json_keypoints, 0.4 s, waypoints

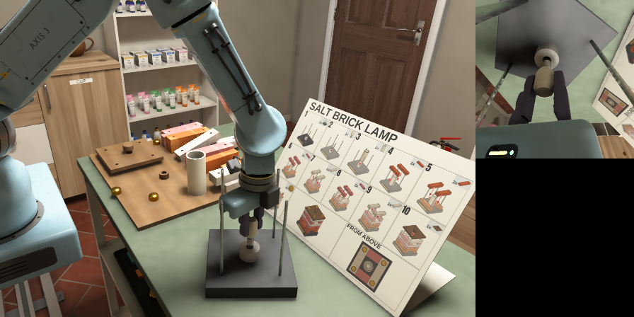R 478 -268 105, 0 -1 -100, 99 14 0, 25. Base. Camera 119 -720 544, 51 73 -46, 83 -56 2
{"arm": {"points": [477.9, -266.4, 224.7, 455.9, -271.1, 104.7, 500.3, -264.9, 104.7]}, "base": [0.0, 0.0, 0.000]}

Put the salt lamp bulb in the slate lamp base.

{"arm": {"points": [477.1, -267.1, 218.3, 458.6, -270.8, 98.2, 497.6, -265.3, 98.4]}, "base": [0.0, -0.7, 0.000]}
